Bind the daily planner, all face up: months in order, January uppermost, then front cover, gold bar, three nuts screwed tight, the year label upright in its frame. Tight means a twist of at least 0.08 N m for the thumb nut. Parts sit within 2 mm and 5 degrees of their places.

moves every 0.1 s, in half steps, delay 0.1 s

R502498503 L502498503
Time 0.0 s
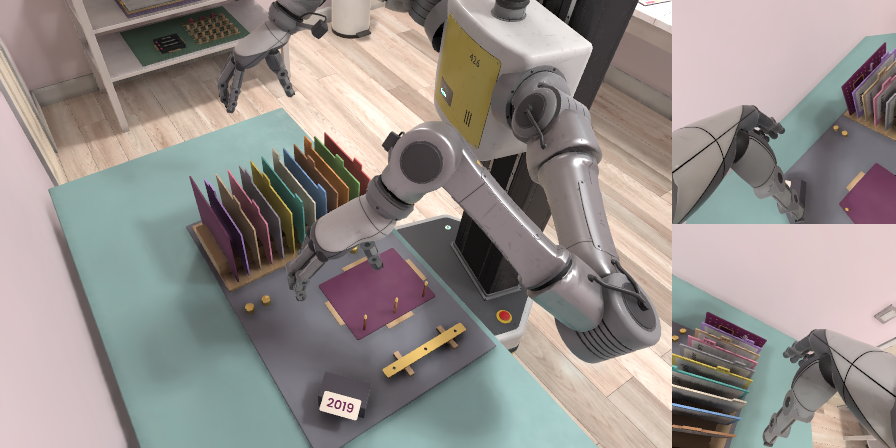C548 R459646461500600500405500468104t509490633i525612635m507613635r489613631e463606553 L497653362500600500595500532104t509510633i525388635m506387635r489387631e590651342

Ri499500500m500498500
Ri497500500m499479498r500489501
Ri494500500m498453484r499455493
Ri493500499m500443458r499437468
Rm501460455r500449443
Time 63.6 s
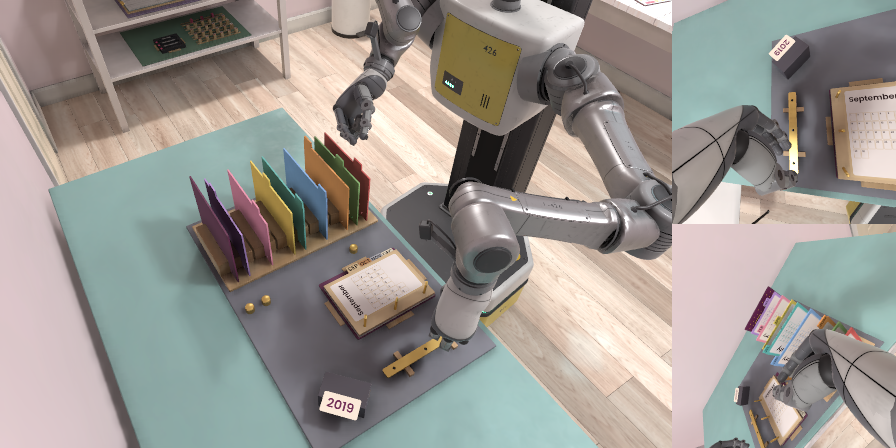C548 R506658450514525404418557502000t517539634i518562635m507547580r489543571e500570547 L547690367524583550534444576032t515473634i525425635m507425635r489456571e626653391

R451506576507466534500e435524598
R450510578508466536500e416546616
R447516580507466537500e415564629
R447526580507464537500e426576634
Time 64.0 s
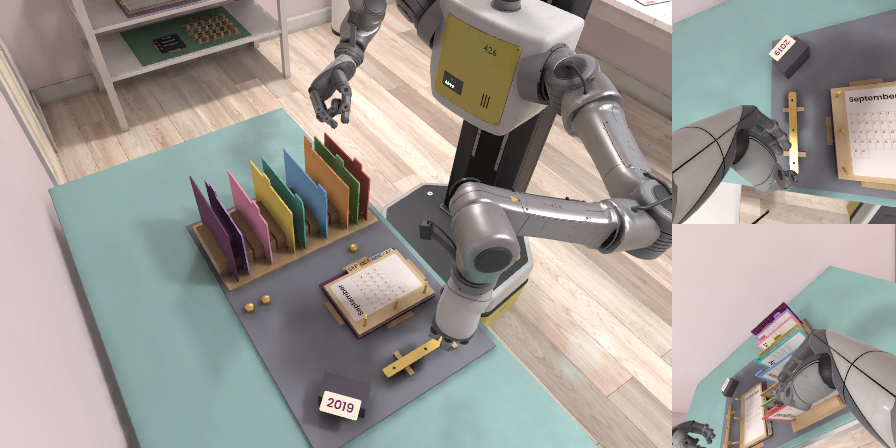C548 R496661466531536412408534482000t517539634i518562635m507547580r489543571e487575569 L547690367524583550534444576032t515473634i525425635m507425635r489456571e626653391

R448538579507464537500e441584631
R457548567506464535500e453582607
R471554545504466534500e461574570
R485550523505472528500e467560533
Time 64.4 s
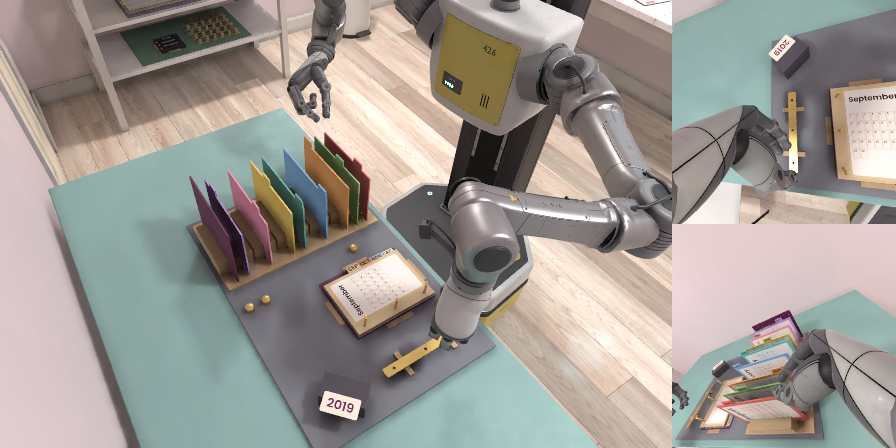C548 R487670481541550423410511458000t517539634i518562635m507547580r489543571e474591596 L547690367524583550534444576032t515473634i525425635m507425635r489456571e626653391

R495540506505480521500e474544509
R502522499502488513500e482528496
R504508499
R501500502500500500500
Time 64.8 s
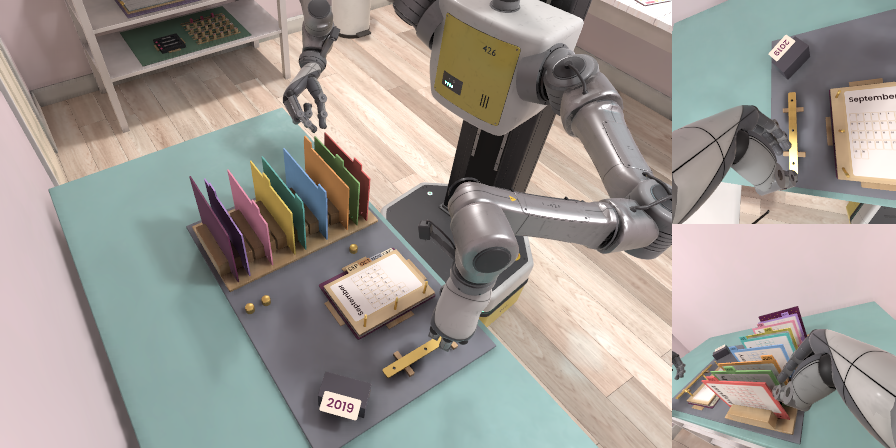C548 R485678483543558431415500447000t517539634i518562635m507547580r489543571e469601600 L547690367524583550534444576032t515473634i525425635m507425635r489456571e626653391

R501498502
hold
R501498502
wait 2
R505500497
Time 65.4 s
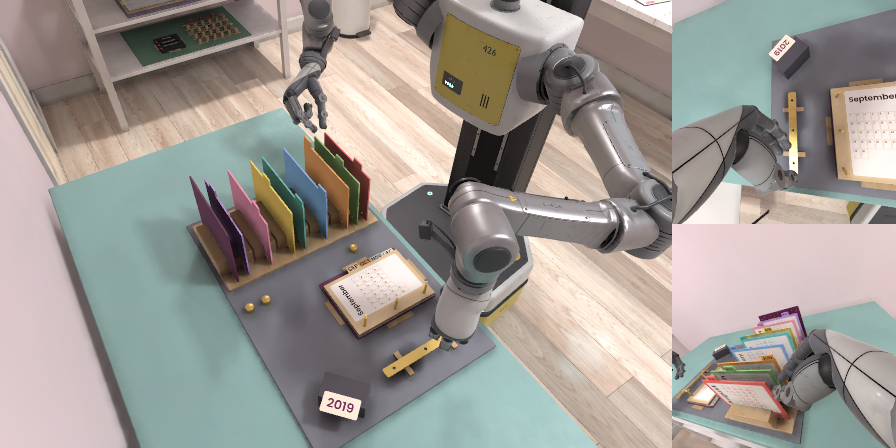C548 R485678483543557431415500447000t517539634i518562635m507547580r489543571e469601600 L547690367524583550534444576032t515473634i525425635m507425635r489456571e626653391

R510502490e488512484
R514504482500498500500e482520478
R515506477498496501500e479524473
R517506476e481522470
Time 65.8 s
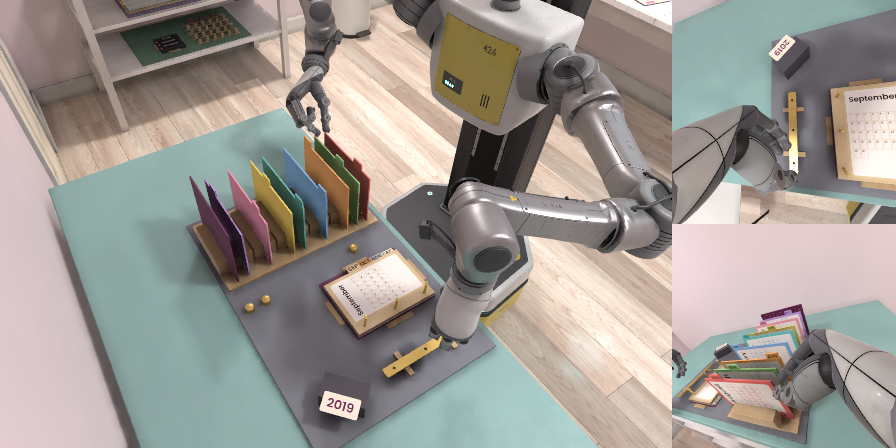C548 R488679480544558431416500446000t517539634i518562635m507547580r489543571e467603598 L547690367524583550534444576032t515473634i525425635m507425635r489456571e626653391

R517506478e485520472
R512504486e488518479
R507502493e490514490
Ri499501500
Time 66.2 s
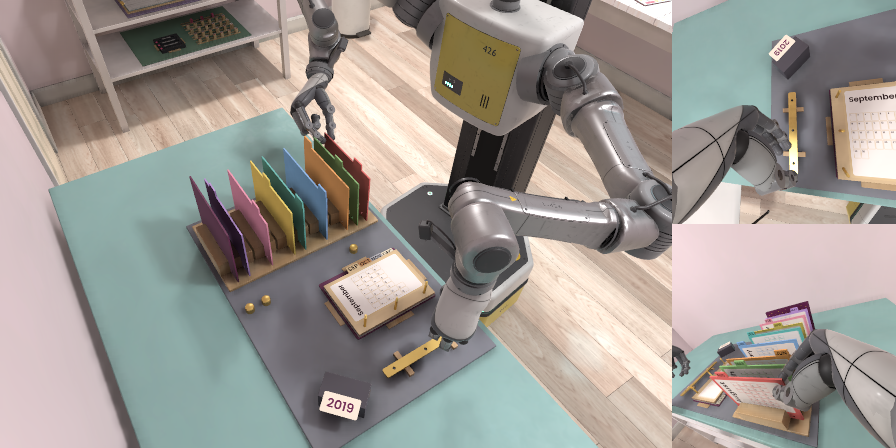C548 R490681476544557431416500446000t517539634i518561635m507547580r489543571e464607593 L547690367524583550534444576032t515473634i525425635m507425635r489456571e626653391

hold
Ri499503501
R501498502
Ri500501501
Rt500503500i500497500
Ri501495500
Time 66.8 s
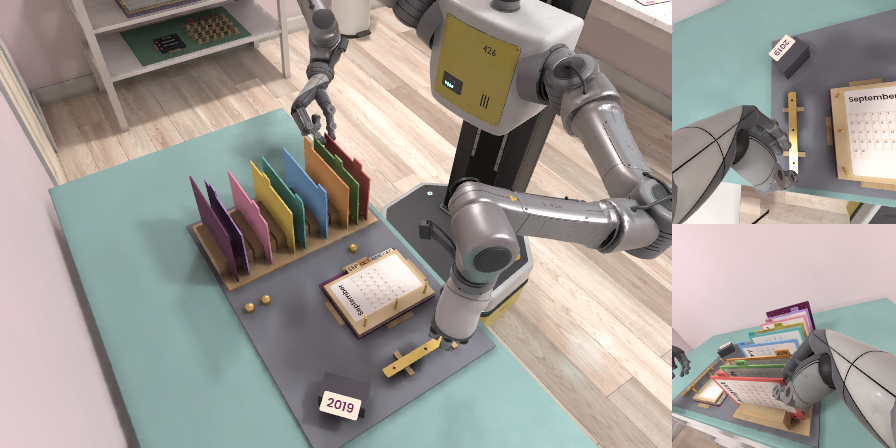C548 R490681475544557431416500446000t517539634i517562636m507547580r489543571e463608592 L547690367524583550534444576032t515473634i525425635m507425635r489456571e626653391

Rt501503501i501494500
Rt501503501
Rt500508497i501491496
Rt503525488i505475487m500500497r500500497
